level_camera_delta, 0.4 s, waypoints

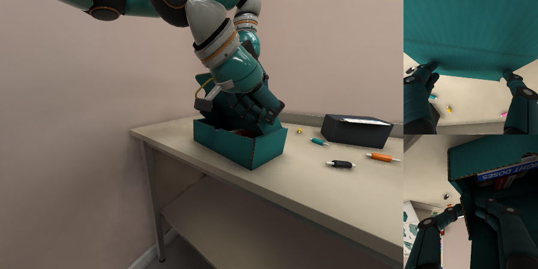R 122 53 278, 62 68 38, -44 -9 89, 20, tips 0 -22 145, 12 15 146, -12 15 146. L 98 21 385, -2 100 -1, -65 -1 76, 120, tips 0 69 145, 12 -68 147, -12 -68 146. Base. Head 22 19. Camera 162, 0 32 95, 100 0 0

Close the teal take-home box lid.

R490499493500500500504t500500500i500504501m500504501 L500501500500500500498t500498501i500501500m500500500 B500500500 E499500
